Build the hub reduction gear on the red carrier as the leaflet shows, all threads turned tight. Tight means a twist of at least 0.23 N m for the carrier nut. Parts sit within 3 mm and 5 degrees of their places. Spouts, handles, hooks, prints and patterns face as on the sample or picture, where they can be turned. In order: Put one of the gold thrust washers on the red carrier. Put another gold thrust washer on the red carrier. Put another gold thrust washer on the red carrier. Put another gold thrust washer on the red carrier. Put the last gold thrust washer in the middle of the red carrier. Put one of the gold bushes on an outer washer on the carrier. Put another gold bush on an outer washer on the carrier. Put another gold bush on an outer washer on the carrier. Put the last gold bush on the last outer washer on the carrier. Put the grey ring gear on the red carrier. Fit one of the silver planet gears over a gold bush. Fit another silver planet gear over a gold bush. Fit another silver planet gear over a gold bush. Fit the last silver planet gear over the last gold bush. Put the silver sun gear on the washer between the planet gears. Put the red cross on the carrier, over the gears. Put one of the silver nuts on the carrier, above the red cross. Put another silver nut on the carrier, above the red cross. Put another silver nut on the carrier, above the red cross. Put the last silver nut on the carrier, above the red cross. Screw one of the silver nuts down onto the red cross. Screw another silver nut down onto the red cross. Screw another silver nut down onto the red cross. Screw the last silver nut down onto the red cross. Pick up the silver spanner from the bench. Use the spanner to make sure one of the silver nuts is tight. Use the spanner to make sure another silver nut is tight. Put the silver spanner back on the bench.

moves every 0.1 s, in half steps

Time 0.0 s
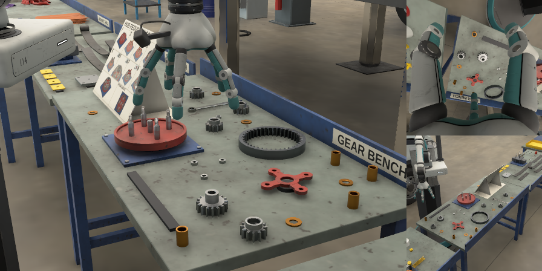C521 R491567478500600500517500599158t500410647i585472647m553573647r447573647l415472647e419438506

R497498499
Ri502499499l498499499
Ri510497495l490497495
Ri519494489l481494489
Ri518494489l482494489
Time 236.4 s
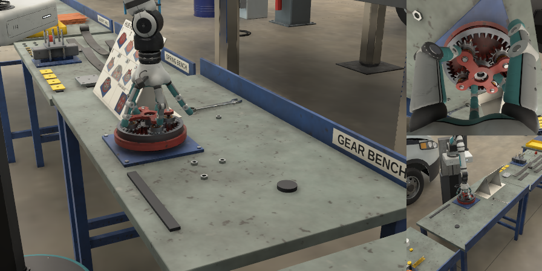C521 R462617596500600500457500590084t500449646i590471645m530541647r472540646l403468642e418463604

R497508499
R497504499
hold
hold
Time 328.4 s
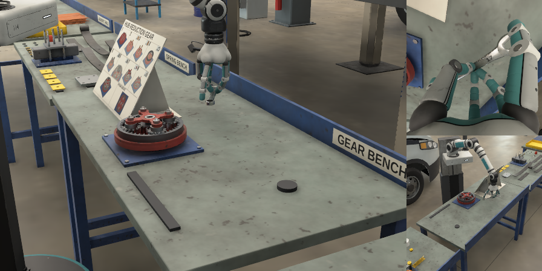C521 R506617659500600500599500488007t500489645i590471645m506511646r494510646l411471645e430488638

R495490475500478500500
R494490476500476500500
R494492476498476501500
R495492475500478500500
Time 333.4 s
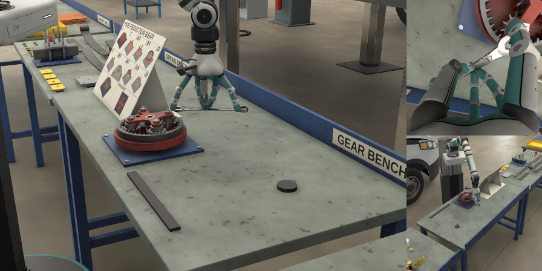C521 R499613608500600499510501600007t500489645i590471645m506511646r494510646l411471645e428477612

R497502499
hold
hold
R495498498502500499500
R491500496
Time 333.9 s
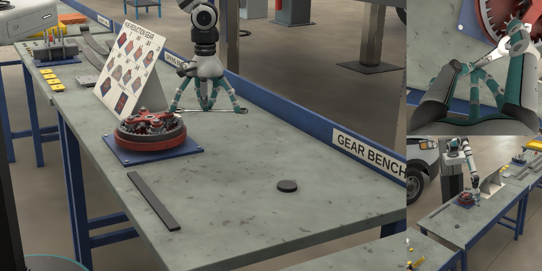C521 R499615608500600499510501600007t500489645i590471645m506511646r494510646l411471645e429477612

R488500495502502499500
R489500497
R487502498
R486502496
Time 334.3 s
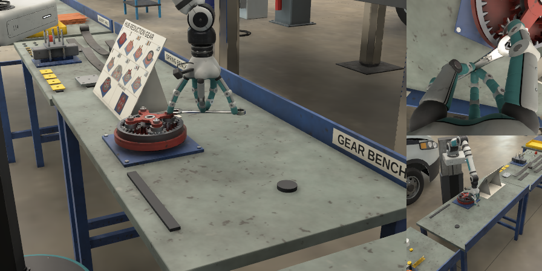C521 R497615608500600500511499599007t500489645i590471645m506511646r494510646l411471645e428476611

R486500496
R483498498
R486496499500498500500
R486496499
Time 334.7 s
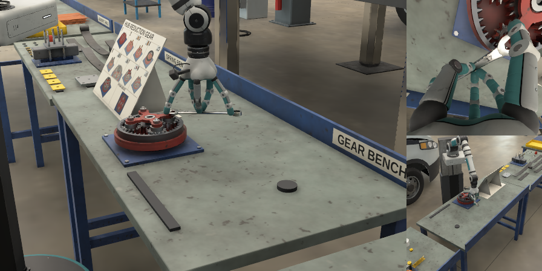C521 R494616607500600500510500599007t500489645i590471645m506510646r494510646l411471645e427475611

R487496498500498500500
R490498499
hold
hold
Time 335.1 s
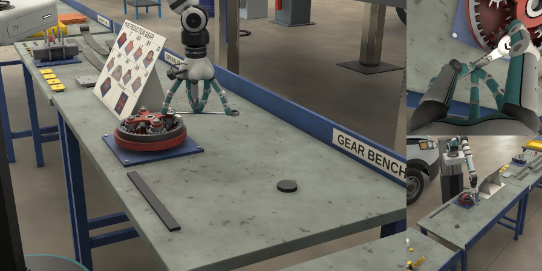C521 R492616607500600500509500600007t500489645i590471645m506510646r494510646l411471645e427474611

hold
R495496496500504500500
R495496491500510500500
R496498484500520500500
R496498477502530499500
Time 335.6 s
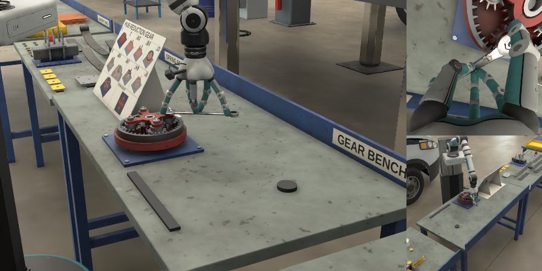C521 R492616606500600500514500599007t500489645i590471645m506510646r494510646l411471645e427474610

R494498473502536499500
R494496472500538500500
R492496473500538500500
R490498474499538498500
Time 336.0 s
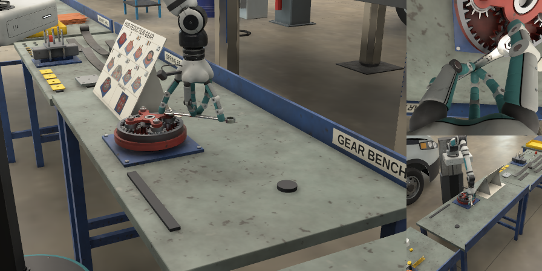C521 R491616600500600501543499590007t500490645i590471645m506510646r494511646l411471645e426474607

R488498474499534498500
R488496479500530500500
R490496482500524500500
R490498485500518500500
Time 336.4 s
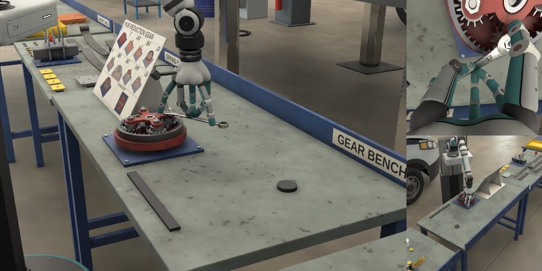C521 R489616596500600501562499579007t500490645i590471645m506510646r494511646l411471645e426473605

R492498489500512500500
R493496492500508500500
hold
hold
